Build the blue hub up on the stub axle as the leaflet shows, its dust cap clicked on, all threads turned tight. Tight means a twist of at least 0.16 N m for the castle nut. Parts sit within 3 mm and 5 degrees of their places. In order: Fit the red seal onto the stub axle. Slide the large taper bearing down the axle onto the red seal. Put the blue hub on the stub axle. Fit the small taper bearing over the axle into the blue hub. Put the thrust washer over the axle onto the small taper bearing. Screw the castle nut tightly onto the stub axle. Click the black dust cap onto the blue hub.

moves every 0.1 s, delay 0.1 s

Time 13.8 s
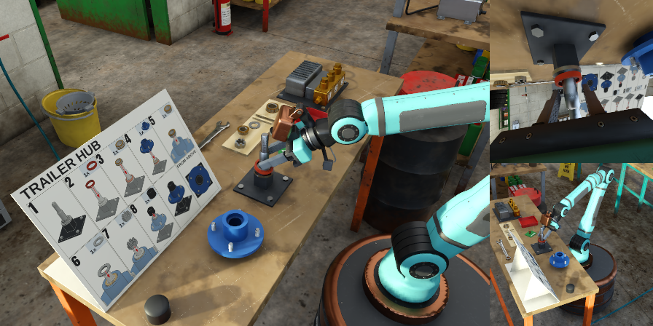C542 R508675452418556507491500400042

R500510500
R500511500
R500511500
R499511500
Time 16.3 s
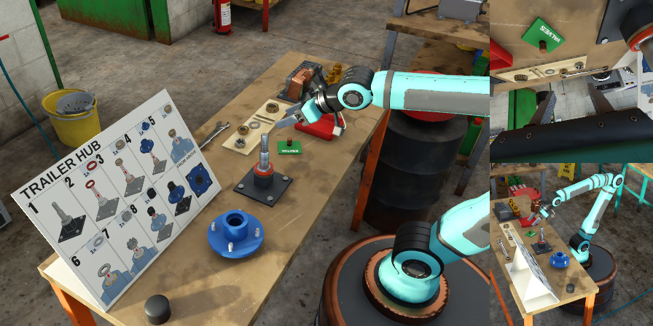C542 R524667493433564538450499413060

R512501579498522496500
R509505578498522496500
R503511576498520497500
R497519573499518497500
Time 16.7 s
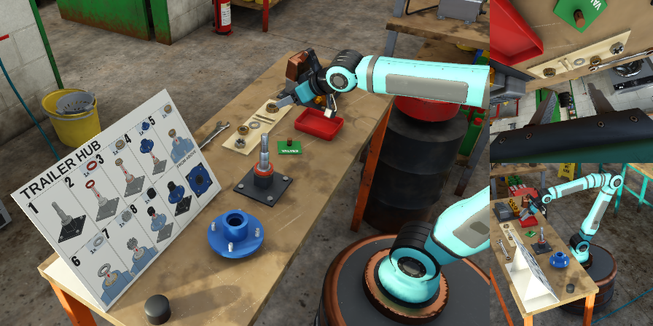C542 R527669517446567550432499427060

R489527568499515498500
R484533561499512498500
R481532548
R483527535500505499500
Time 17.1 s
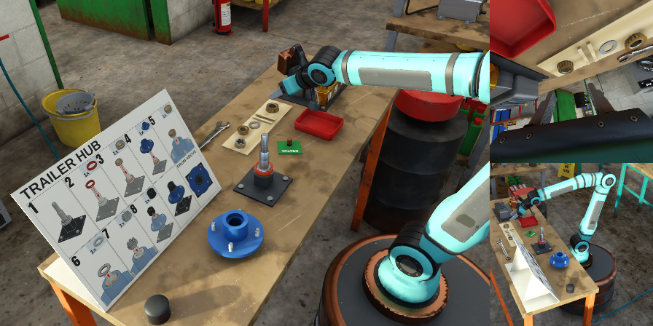C542 R522678537455569556422500437060

R489517520
hold
hold
hold
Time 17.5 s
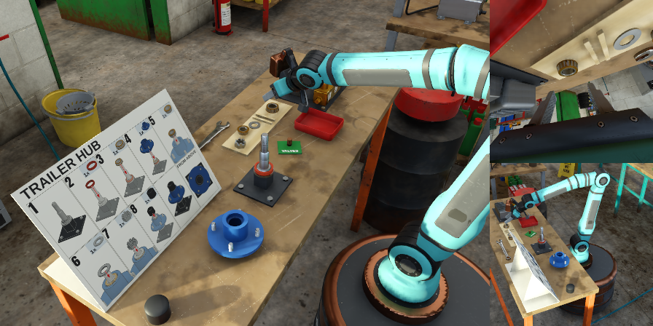C542 R519682542456569557421500439060

hold
R499509500
R499518501
R498524502
R499522502
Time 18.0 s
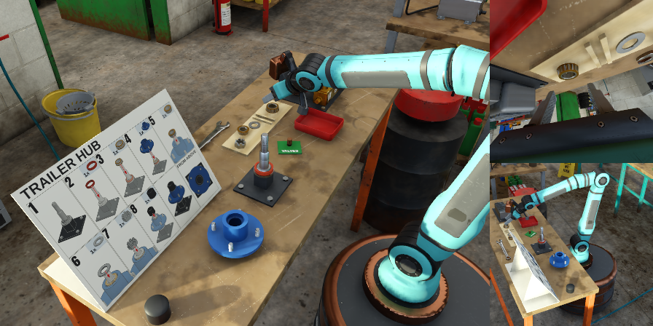C542 R519687542456569557421500439060

R499518501
R500514499
R500509499
hold
